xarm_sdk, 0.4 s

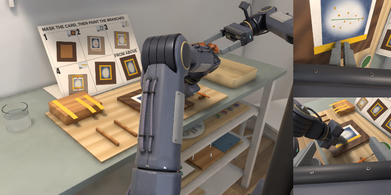R 529 -260 222, 11 91 -41, 99 -12 0, 110. L 549 -101 43, 59 20 -79, 74 26 62, 5. Base. Camera -265 373 506, 81 -37 -45, -41 -91 3
right.set_servo_cartesian([529.2, -260.0, 222.3, -179.9, -65.9, 82.8])
right.set_gripper_position(850)
left.set_servo_cartesian([549.0, -100.7, 42.9, 141.8, 0.1, 109.0])
left.set_gripper_position(40)
base.move(0.0, 0.0, 0.0)

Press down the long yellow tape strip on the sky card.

right.set_servo_cartesian([529.3, -259.8, 222.3, -179.9, -65.9, 82.8])
left.set_servo_cartesian([514.0, -112.6, 42.2, 142.0, 0.1, 109.1])
left.set_gripper_position(62)
